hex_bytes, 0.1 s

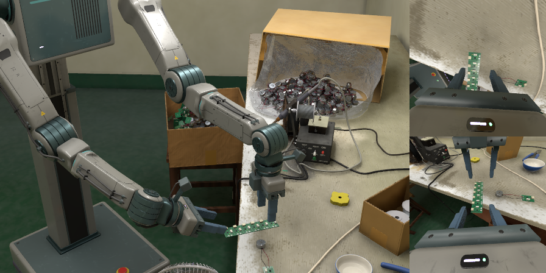R 13 853 1058, 80 50 33, 39 -1 -92, 53. L 145 843 1095, 0 100 0, 29 0 -96, 58. Camera 1654, -1 49 87, 100 2 0

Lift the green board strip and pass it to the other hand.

7C27EB82A7D380C82684983583976680080080079C
